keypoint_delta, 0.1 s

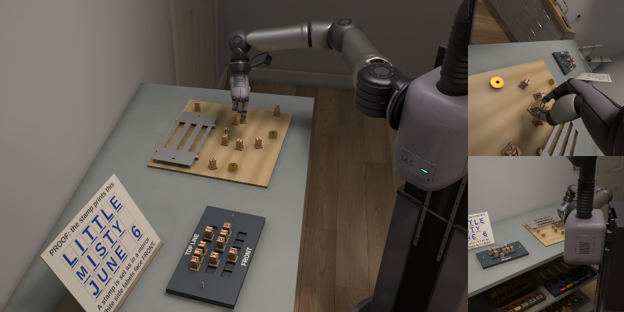R 27 850 1318, 0 100 1, -3 1 -100, 3, tips 13 27 104, 13 49 105, 6 37 54, -8 35 48. Base. Camera 935, 0 61 80, 100 0 0

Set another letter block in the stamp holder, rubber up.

R474500427504500493495499503t501514496i502487495m500500499r500500499 B500500500
